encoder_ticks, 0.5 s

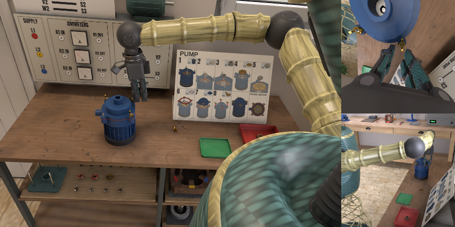R joints 108 22 76 95 106 90 -2, 731 26 166, -4 -13 -99, 95 -30 0, 26. Torso joints 556. Base. Camera -17 257 693, 71 -35 -62, -38 -92 7
3278,2294,2918,3128,3252,3073,2025,26,556,0,0,2048

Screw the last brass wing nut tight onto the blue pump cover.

3309,2351,2907,3182,3298,3069,2218,26,556,0,0,2048
